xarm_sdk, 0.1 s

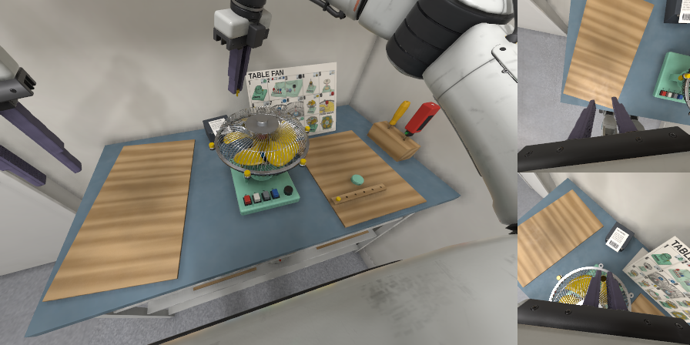R 641 -90 320, 24 18 -95, 59 -81 -1, 13. L 420 261 314, 0 0 -100, 35 -94 0, 39. Base. Head -15 50. Camera 144 -20 534, 62 -17 -76, -27 -96 0
right.set_servo_cartesian([641.4, -90.3, 319.7, -179.5, -17.5, 35.8])
right.set_gripper_position(89)
left.set_servo_cartesian([420.4, 260.6, 313.9, -179.9, -0.1, 20.3])
left.set_gripper_position(258)
base.move(0.0, 0.0, 0.0)
head.move(-15.5, 49.8)

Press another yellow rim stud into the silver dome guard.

right.set_servo_cartesian([673.0, -57.3, 289.6, -179.9, -17.8, 30.4])
right.set_gripper_position(3)
left.set_servo_cartesian([420.4, 260.4, 313.9, -180.0, 0.0, 20.3])
head.move(-15.4, 49.7)
